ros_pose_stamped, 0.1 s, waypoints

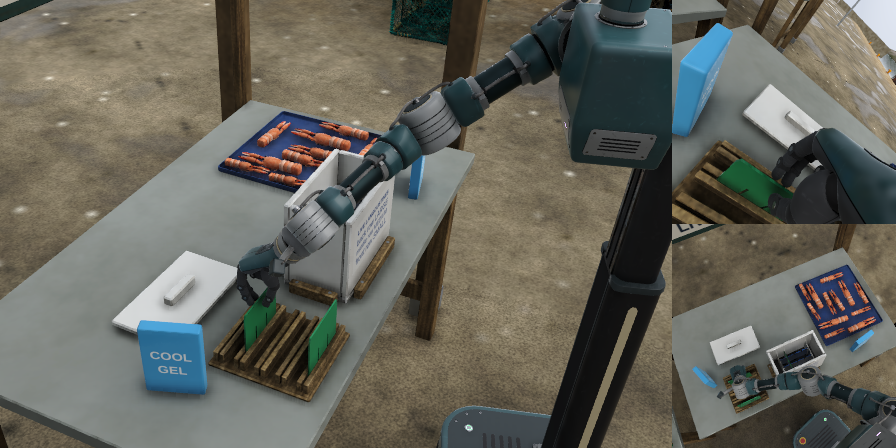R 624 153 121, -1 0 -100, 96 -27 -1, 13, tips 15 32 124, 24 61 126, 7 60 126, -10 40 66, -21 39 60. Base. Camera 374 1191 1063, 8 -81 -58, -99 -13 4
pose: {position: {x: 0.6239, y: 0.1529, z: 0.1207}, orientation: {x: -0.798, y: -0.603, z: 0.002, w: 0.003}}
gripper: {position: 0.0134}
thumb: {thumb_x: 0.0152, thumb_y: 0.0322, thumb_z: 0.1241}
index: {index_x: 0.0237, index_y: 0.0608, index_z: 0.1256}
middle: {middle_x: 0.0067, middle_y: 0.0604, middle_z: 0.1258}
ring: {ring_x: -0.0097, ring_y: 0.0405, ring_z: 0.0663}
little: {little_x: -0.0211, little_y: 0.0387, little_z: 0.0598}
base: {forward: 0.0000, left: 0.0000, turn_left: 0.000}

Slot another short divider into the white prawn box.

pose: {position: {x: 0.6246, y: 0.1530, z: 0.1203}, orientation: {x: -0.798, y: -0.603, z: 0.002, w: 0.003}}
gripper: {position: 0.0000}
thumb: {thumb_x: 0.0153, thumb_y: 0.0383, thumb_z: 0.1248}
index: {index_x: 0.0238, index_y: 0.0514, index_z: 0.1257}
middle: {middle_x: 0.0067, middle_y: 0.0508, middle_z: 0.1258}
ring: {ring_x: -0.0098, ring_y: 0.0405, ring_z: 0.0656}
little: {little_x: -0.0213, little_y: 0.0391, little_z: 0.0595}
base: {forward: 0.0006, left: -0.0005, turn_left: -0.001}
